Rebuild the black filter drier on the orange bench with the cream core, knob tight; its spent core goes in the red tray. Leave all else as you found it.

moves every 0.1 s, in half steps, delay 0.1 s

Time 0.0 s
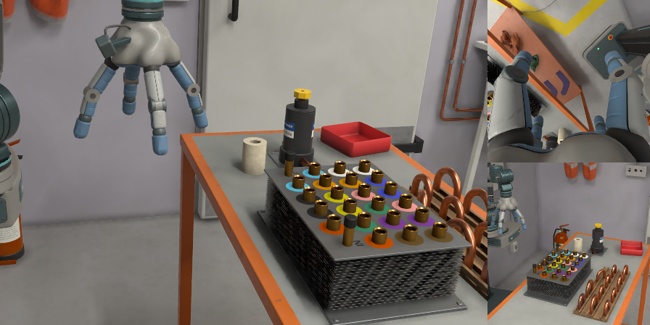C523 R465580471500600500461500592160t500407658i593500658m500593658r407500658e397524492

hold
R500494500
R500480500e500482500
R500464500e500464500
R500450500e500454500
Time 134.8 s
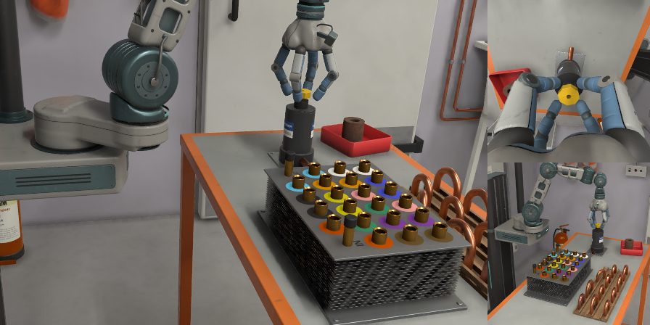C523 R537593578500600500404500529047t500467658i533500657m500533657r467500657e477514541

hold
R500500502500496500500
hold
hold
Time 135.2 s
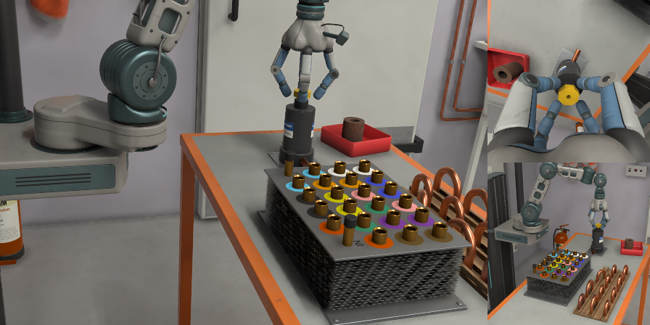C523 R537593578500600500400500508047t500467658i533500657m500533657r467500657e478515540

R500500500500502500500t500505500i496500500m500495500r505500500
R500500500500504500500
R500500500500508500500t500505500r505500500
R500500500500516500500t500505500i496500500m500495500r505500500
R500500500500550500500t500505500i496500500m500495500r505500500
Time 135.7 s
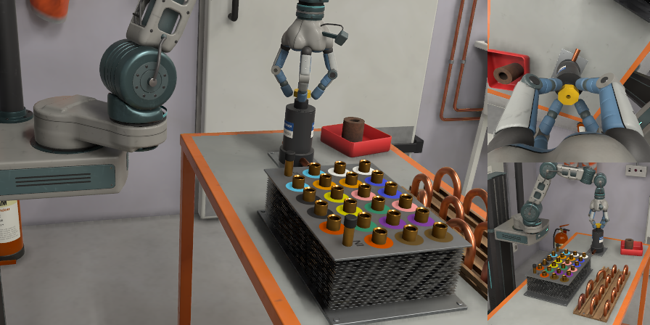C523 R537593578500600500401500511039t500471658i530500657m500529657r471500657e478515540

R500500500500588500500t500503500i496500500m500495500r505500500
R500500500500608500500t500500499i496500501m500501500r500500499
R500500498500612500500t500507498i493500498m500492497r508500497
R500500498500614500500t500516493i479500490m500478489r523500489
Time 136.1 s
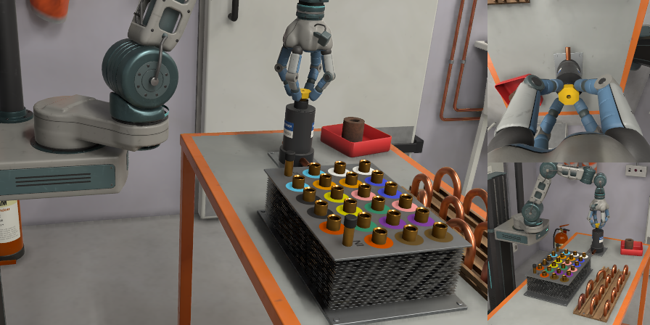C523 R537593578500600500420500561034t500473658i527500658m500527658r473500658e477514541

R500500500500614500500t500525487i468500480m500465479r535500479
R500498500500612500500t500526485i465500477m500462476r537500476
R500498500500612500500t500525486m500463477
R500498500500612500500i466500478r536500477
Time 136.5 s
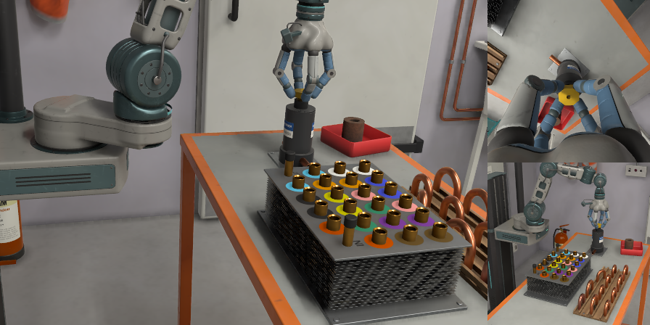C523 R537593578500600500500500600030t500476657i525500657m500525657r475500657e476513542

R500498500500612500500
R500498500500612500500e500500502
R500498500500614500500
R500498500500614500500
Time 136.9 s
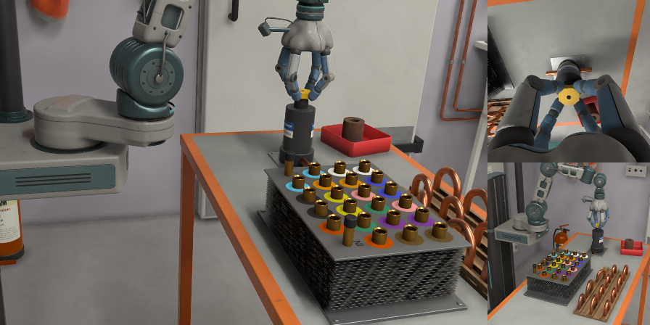C523 R537593578500600500566500575030t500476657i525500657m500525657r475500657e476512543

R500498500500612500500
R500498500500612500500
R500498500500612500500
R500496500500612500500
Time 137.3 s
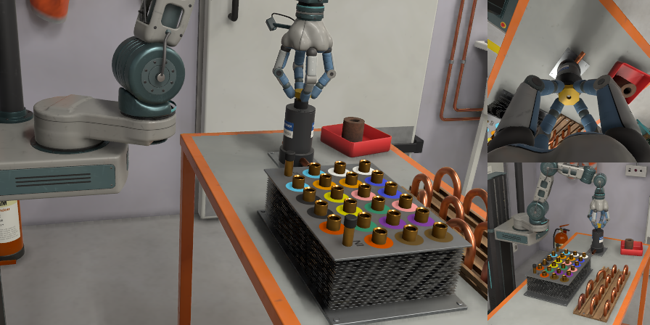C523 R537593578500600500600500493030t500476657i525500657m500525657r475500657e475512546

R500496500500612500500
R500496498500612500500
R500498498500610500500
R500498498500592500500e496500504
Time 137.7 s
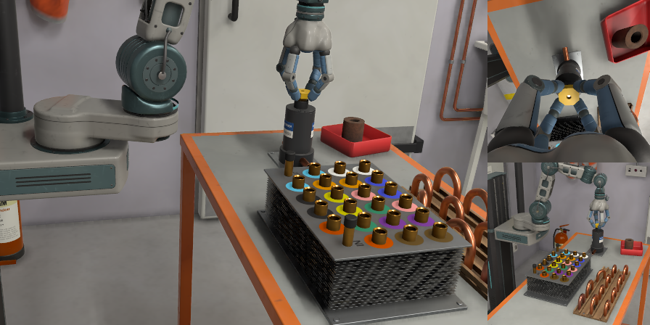C523 R537593578500600500571500430030t500476657i525500657m500525657r475500657e474511548

R500496498500572500500
R500496498500562500500
R500498498500558500500
R500496498500544498500
